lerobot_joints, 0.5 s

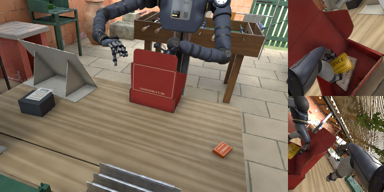R joints 46 59 -59 91 -25 29 83, 596 -196 1022, 44 54 -71, 31 65 69, 93, tips 15 -7 124, 21 100 125, 4 101 126, -13 101 122, -27 98 106. L joints 39 16 -59 100 19 -77 40, 523 -15 893, 0 0 -100, -93 37 0, 51, tips 15 -11 124, 21 -77 125, 4 -78 126, -12 -78 122, -27 -73 109. Torso joints 760. Base. Camera 1513 235 1422, -81 -26 -52, -33 94 5
{"right_j1.pos": 46.0, "right_j2.pos": 59.4, "right_j3.pos": -59.0, "right_j4.pos": 91.0, "right_j5.pos": -25.3, "right_j6.pos": 29.4, "right_j7.pos": 82.9, "right_grip.pos": 97, "right_thumb_x.pos": 14.6, "right_thumb_y.pos": -7.2, "right_thumb_z.pos": 124.2, "right_index_x.pos": 21.2, "right_index_y.pos": 100.4, "right_index_z.pos": 125.2, "right_middle_x.pos": 3.7, "right_middle_y.pos": 100.7, "right_middle_z.pos": 125.7, "right_ring_x.pos": -12.5, "right_ring_y.pos": 100.8, "right_ring_z.pos": 121.7, "right_little_x.pos": -27.4, "right_little_y.pos": 98.0, "right_little_z.pos": 105.6, "left_j1.pos": 39.1, "left_j2.pos": 16.2, "left_j3.pos": -58.5, "left_j4.pos": 100.1, "left_j5.pos": 18.7, "left_j6.pos": -77.3, "left_j7.pos": 40.1, "left_grip.pos": 53, "left_thumb_x.pos": 15.2, "left_thumb_y.pos": -11.5, "left_thumb_z.pos": 124.4, "left_index_x.pos": 21.1, "left_index_y.pos": -76.9, "left_index_z.pos": 125.4, "left_middle_x.pos": 3.9, "left_middle_y.pos": -77.6, "left_middle_z.pos": 125.5, "left_ring_x.pos": -12.2, "left_ring_y.pos": -78.2, "left_ring_z.pos": 122.0, "left_little_x.pos": -27.0, "left_little_y.pos": -73.3, "left_little_z.pos": 108.8, "t1.pos": 760.1, "forward.pos": 0.0, "left.pos": 0.0, "turn_left.pos": 0.0}

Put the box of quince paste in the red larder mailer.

{"right_j1.pos": 46.0, "right_j2.pos": 59.5, "right_j3.pos": -59.0, "right_j4.pos": 91.1, "right_j5.pos": -25.3, "right_j6.pos": 29.4, "right_j7.pos": 82.9, "right_grip.pos": 96, "right_thumb_x.pos": 14.6, "right_thumb_y.pos": -6.6, "right_thumb_z.pos": 124.3, "right_index_x.pos": 21.2, "right_index_y.pos": 99.8, "right_index_z.pos": 125.6, "right_middle_x.pos": 3.7, "right_middle_y.pos": 100.8, "right_middle_z.pos": 125.7, "right_ring_x.pos": -12.5, "right_ring_y.pos": 100.8, "right_ring_z.pos": 121.6, "right_little_x.pos": -27.9, "right_little_y.pos": 100.0, "right_little_z.pos": 104.9, "left_j1.pos": 36.1, "left_j2.pos": 16.1, "left_j3.pos": -59.8, "left_j4.pos": 96.2, "left_j5.pos": 15.9, "left_j6.pos": -71.7, "left_j7.pos": 40.2, "left_grip.pos": 37, "left_thumb_x.pos": 15.2, "left_thumb_y.pos": -33.4, "left_thumb_z.pos": 121.4, "left_index_x.pos": 20.6, "left_index_y.pos": -64.4, "left_index_z.pos": 123.4, "left_middle_x.pos": 3.6, "left_middle_y.pos": -70.7, "left_middle_z.pos": 123.6, "left_ring_x.pos": -12.0, "left_ring_y.pos": -75.6, "left_ring_z.pos": 121.8, "left_little_x.pos": -27.0, "left_little_y.pos": -73.3, "left_little_z.pos": 108.8, "t1.pos": 760.1, "forward.pos": 0.1, "left.pos": 0.0, "turn_left.pos": 0.0}
